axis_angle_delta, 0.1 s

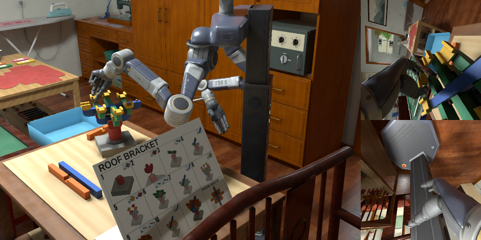R 85 -81 763, -42 90 -13, -31 -27 -91, 96, tips 15 -12 123, 21 106 124, 4 106 125, -13 107 122, -28 104 102. L 498 353 1033, 47 29 -84, -60 80 -6, 30, tips 15 -23 124, 23 -70 125, 7 -67 125, -10 -43 56, -22 -42 51. Base. Camera -324 1762 1606, 28 -87 -40, -95 -30 -3

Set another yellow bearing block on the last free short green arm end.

right position: 0.0 0.0 0.0; thumb: 0.0 0.0 0.0
left position: -0.1 0.0 -0.2; rotation: 0.38 -0.91 -0.15 5.2; gripper: 1.5; thumb: 0.2 -1.0 -0.2; index: -0.1 0.7 -0.2; middle: 0.0 0.4 -0.1; ring: 0.0 0.1 0.0; little: 0.0 0.0 0.0
base: 0.0 0.0 0.0
